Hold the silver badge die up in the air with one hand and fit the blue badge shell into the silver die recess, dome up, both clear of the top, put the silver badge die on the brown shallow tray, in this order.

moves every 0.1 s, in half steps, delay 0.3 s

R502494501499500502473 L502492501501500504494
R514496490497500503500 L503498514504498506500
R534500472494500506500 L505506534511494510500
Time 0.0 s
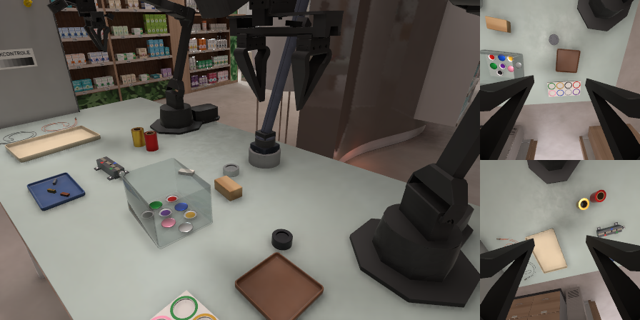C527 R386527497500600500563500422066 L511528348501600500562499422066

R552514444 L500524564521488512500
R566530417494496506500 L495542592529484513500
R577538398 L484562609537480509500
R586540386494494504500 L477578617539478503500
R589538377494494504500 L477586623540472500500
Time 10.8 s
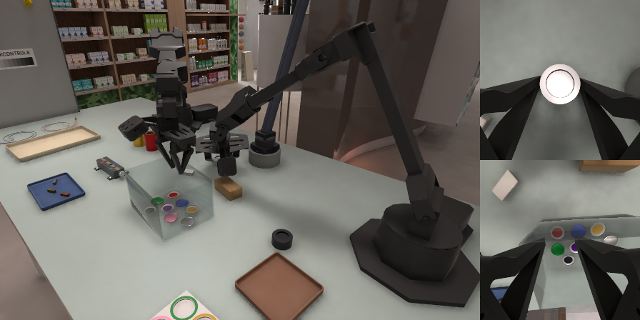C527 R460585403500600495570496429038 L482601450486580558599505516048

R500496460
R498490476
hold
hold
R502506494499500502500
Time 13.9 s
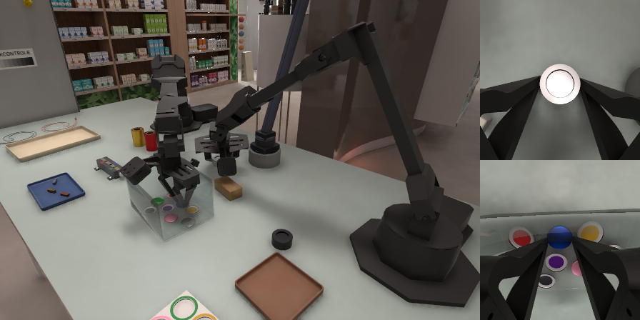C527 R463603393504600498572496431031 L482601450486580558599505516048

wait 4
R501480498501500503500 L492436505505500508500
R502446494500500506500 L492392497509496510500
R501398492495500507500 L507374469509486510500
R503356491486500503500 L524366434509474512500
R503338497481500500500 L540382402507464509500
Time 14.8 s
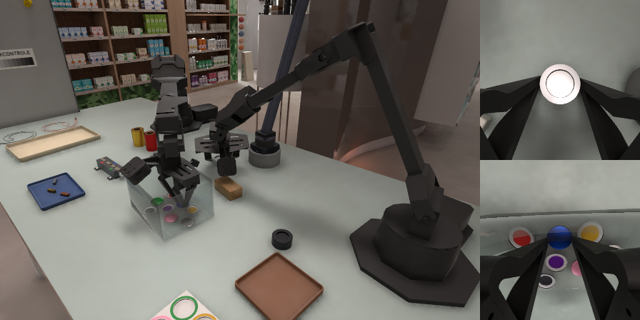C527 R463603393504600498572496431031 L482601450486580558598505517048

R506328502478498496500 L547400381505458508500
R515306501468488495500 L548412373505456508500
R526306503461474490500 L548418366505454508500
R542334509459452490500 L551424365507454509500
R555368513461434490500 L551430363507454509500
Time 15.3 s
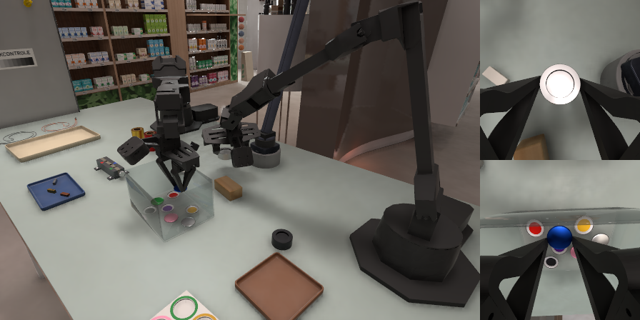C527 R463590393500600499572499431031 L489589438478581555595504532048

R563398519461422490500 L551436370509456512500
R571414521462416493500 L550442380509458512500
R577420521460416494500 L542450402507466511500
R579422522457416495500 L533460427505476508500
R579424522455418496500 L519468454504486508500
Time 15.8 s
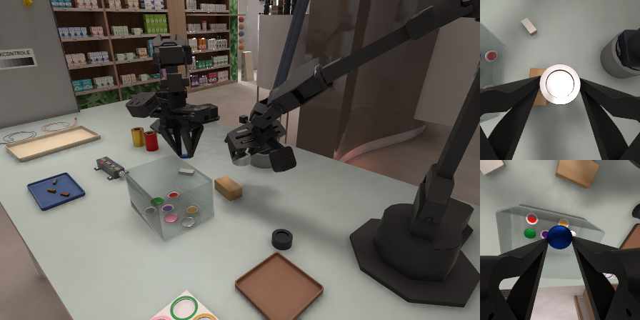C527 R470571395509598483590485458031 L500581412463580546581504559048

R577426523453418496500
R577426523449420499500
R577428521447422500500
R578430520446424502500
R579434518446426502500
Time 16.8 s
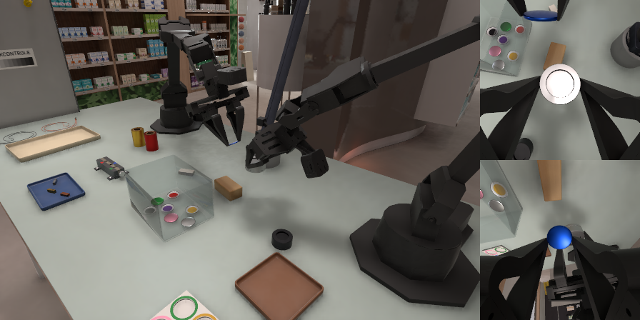C527 R498565401538585464573495568031 L507577398454579540570504571048

R522494487
hold
hold
R517482483496500501500
R527486473497502503500
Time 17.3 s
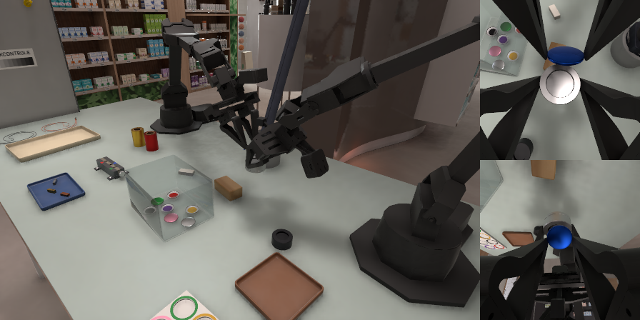C527 R506566400544581461562504578031 L507577398454579540570504571048

R532494471498502506500
R530500475
R523498483
hold
hold
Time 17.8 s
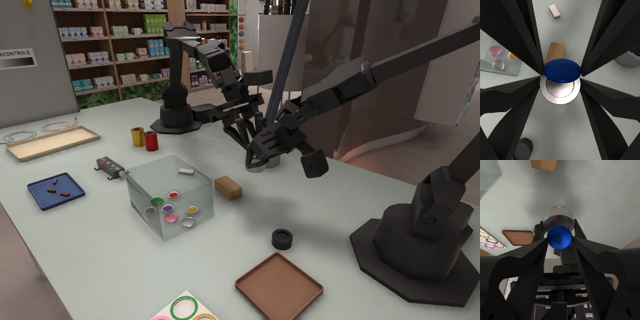C527 R509567397542582461563505578031 L507577398454579540570504571048

hold
R501488496498498499500
R497494497
R495496496500498500500
R492496497500500500500
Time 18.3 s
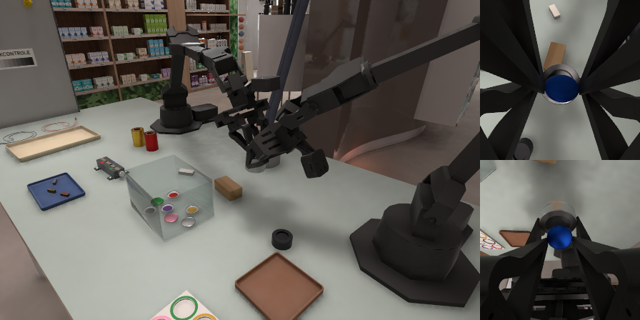C527 R511569395541583461563506578031 L507577398454579540570504571048

R490498498502502501500
R489494500501502503500
R489492502503502503500
R490492505503502503500
hold
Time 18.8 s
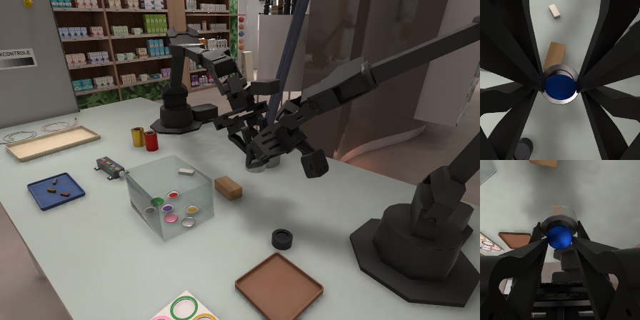C527 R511570395540584463562505578031 L507577398454579540570504571048

hold
hold
R494486498498500499510
R494486498498500499506
hold
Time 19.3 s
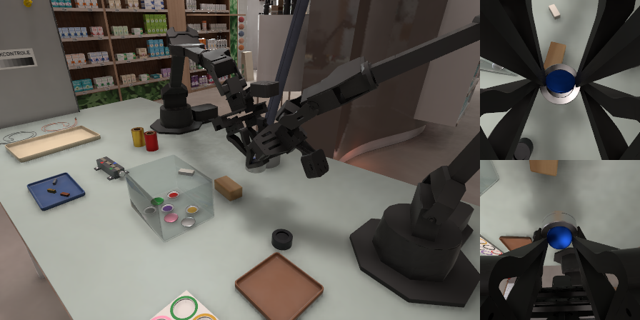C527 R510571396538585464562505578031 L507577398454579540570504571048

hold
R496480501
R488452509494500498500
R477422522493500495500
R460400534491500495500
R448378545
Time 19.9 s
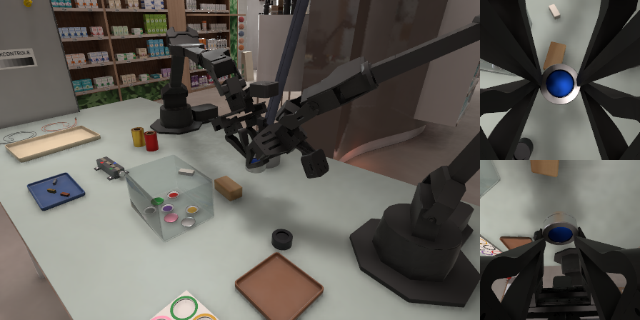C527 R509572396538585465562505578037 L507577398454579540570504571048

R447380547
R452396544
R467416533
hold
hold
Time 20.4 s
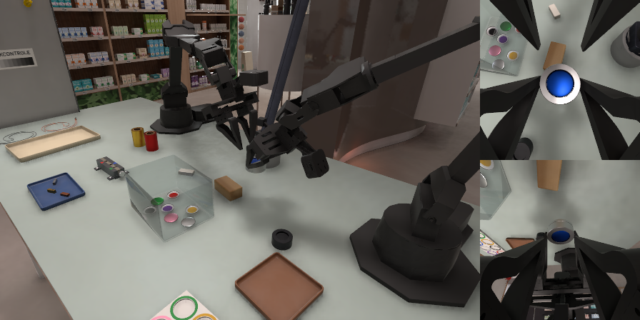C527 R503565401538586465562504578037 L507577398454579540570504571048

hold
L497480478502494505500
L498482453501490504500
L500488417499482502500
L503494391497478501500
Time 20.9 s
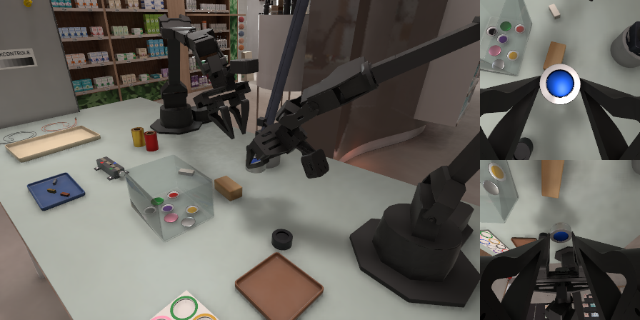C527 R499562405538586465562504578037 L507577398454579540570504571048

L504498370498472499500
L508502358498470499500
L511504351500468500500
L516508350501468503500
L513516352504468501500
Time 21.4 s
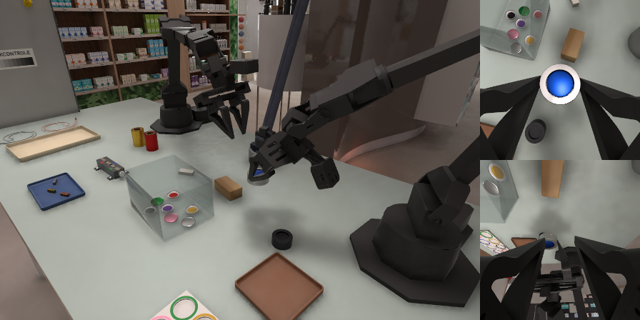C527 R499562405538586465562504578037 L508578383452581534563505578048

L510524355506468502500
L505528357508468503500
L504536363507468505500
L506542389507474505500
L508546420505478504500
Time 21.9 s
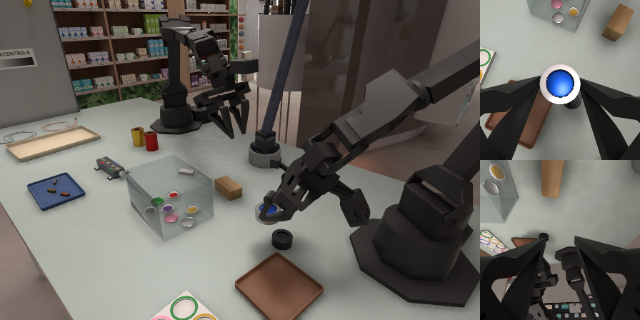C527 R499562405538586465562504578037 L511582355448582524548505588048

L504548453
L502544475
L500532487
hold
hold
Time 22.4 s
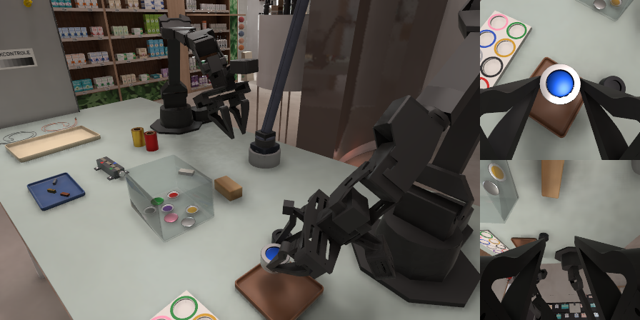C527 R499562405538586465562504578037 L513590336444581518535504594048

hold
L497512501
L497524503
L497534503
L499536504500496500500
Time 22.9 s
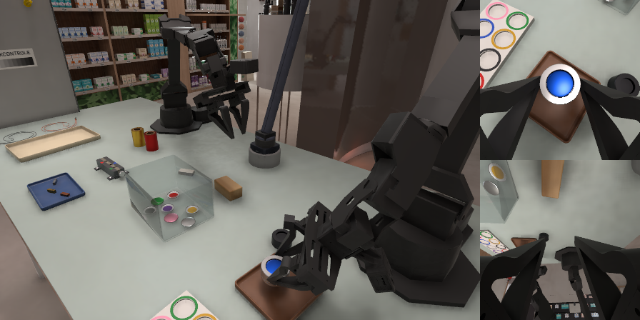C527 R499562405538586465562504578037 L513595334443581518533503594048

L499534502
L501532503
L501524503
hold
L504512501501498496500
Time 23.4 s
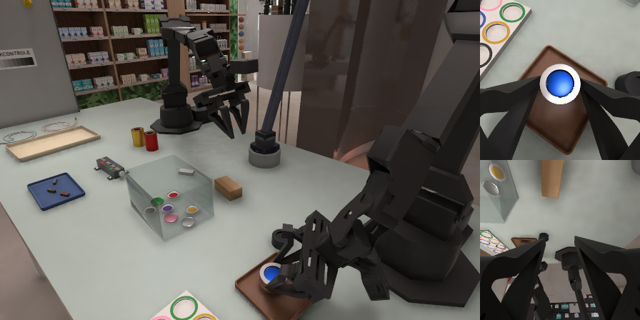C527 R499562405538586465562504578037 L513600335443581517533504594048

L506512502
hold
L506512502499498496512
hold
R498446506
L504504501501500498500
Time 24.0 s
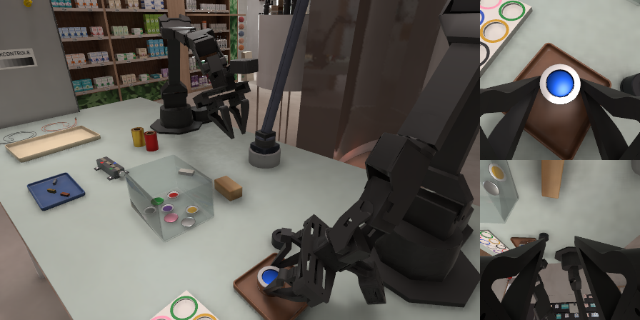C527 R499562405538586465562504578037 L512602335442580516532504595048

L502496501
L502468494501500504500
L503434486498500510500
L507400481495500515500
L516382480
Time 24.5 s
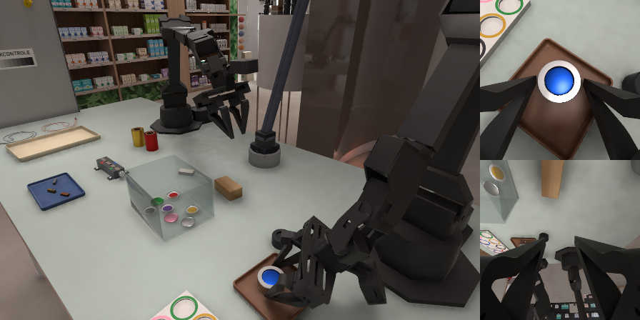C527 R499562405538586465562504578037 L513603335443581515531504595060

L527372478
L535370479
L535384481
L527408484
L517438489
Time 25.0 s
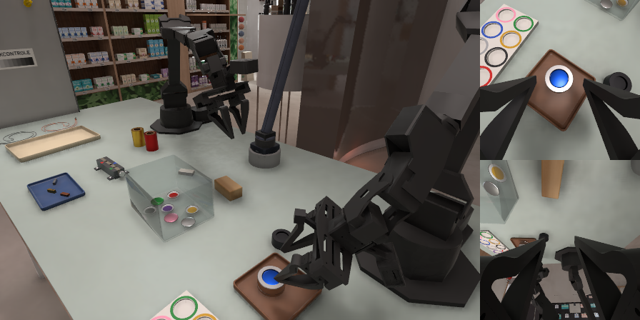C527 R499562405538586465562504578037 L516589333440579516530504595060

hold
L500474494
hold
hold
hold
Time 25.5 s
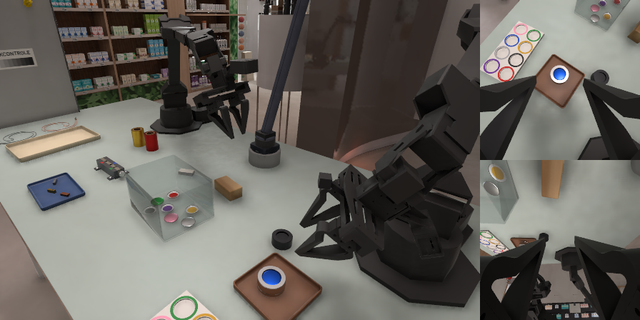C527 R499562405538586465562504578037 L521575332440579516531505595060

hold
hold
hold
hold
hold
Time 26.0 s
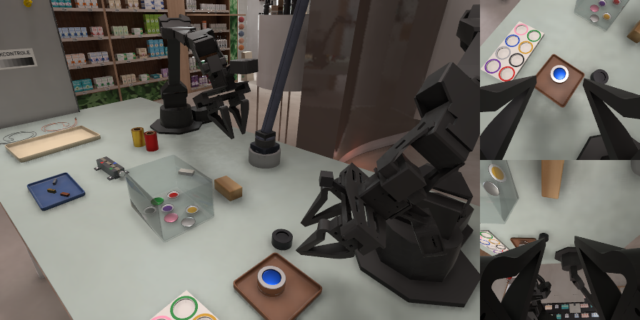C527 R499562405538586465562504578037 L522574331440579516532505595060

hold
hold
hold
hold
hold
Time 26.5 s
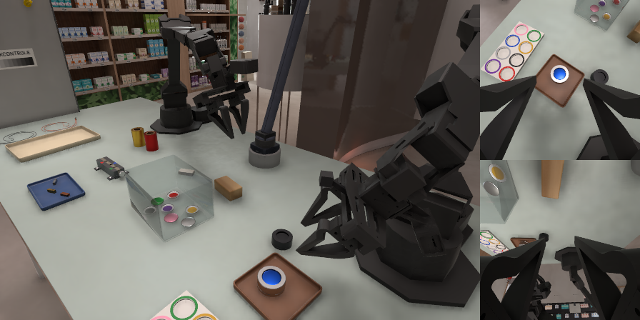C527 R499562405538586465562504578037 L522574331440579516532505595060

done
